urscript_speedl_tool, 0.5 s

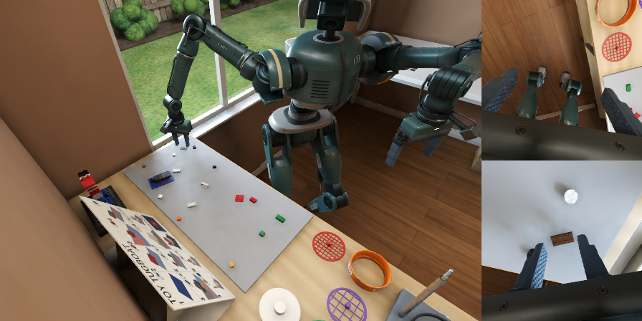R -300 754 937, 0 100 0, -97 0 23, 42. L 433 486 518, 0 100 0, -96 0 -28, 110. Base. Camera 797, -3 68 73, 100 4 0

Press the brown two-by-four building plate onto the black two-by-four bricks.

speedl(in_tool([-0.002, 0.000, 0.018, 0.00, 0.00, -0.01]), a=5) # right
rq_move(158) # right
speedl(in_tool([0.000, 0.000, 0.000, 0.00, 0.00, 0.00]), a=5) # left
rq_move(0) # left
set_base([0.000, 0.000, 0.000])
